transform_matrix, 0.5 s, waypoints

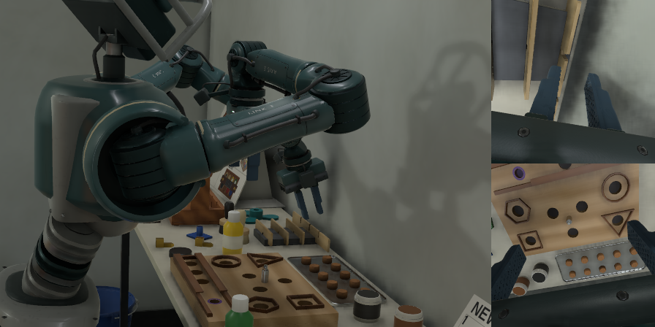R 284 50 258, 0 0 -100, 0 100 0, 110. L 564 365 74, 34 0 -94, 94 0 34, 27. Base. Camera -148 -1344 574, 29 93 -21, 96 -29 5
right matrix: -1.000 0.000 0.000 0.284 0.000 1.000 0.000 0.050 0.000 0.000 -1.000 0.258; gripper: 0.110
left matrix: 0.004 0.942 0.336 0.564 1.000 -0.005 0.001 0.365 0.003 0.335 -0.942 0.074; gripper: 0.027
base: 0.000 0.000 0.000

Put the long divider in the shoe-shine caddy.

left matrix: 0.005 0.942 0.335 0.562 1.000 -0.006 0.002 0.358 0.004 0.335 -0.942 0.062
